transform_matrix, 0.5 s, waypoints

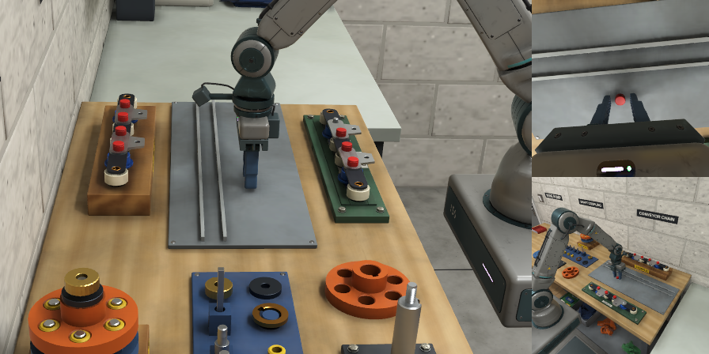R 527 -111 17, 0 -1 -100, 0 -100 1, 35. Base. Camera 643 1259 698, -9 -89 -44, -100 8 5
matrix: 1.000 0.002 -0.001 0.527 0.002 -1.000 -0.008 -0.111 -0.001 0.008 -1.000 0.017; gripper: 0.035
base: 0.000 0.000 0.000

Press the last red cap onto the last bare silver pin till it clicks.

matrix: 1.000 0.003 -0.002 0.527 0.003 -1.000 -0.006 -0.111 -0.002 0.006 -1.000 0.016; gripper: 0.000
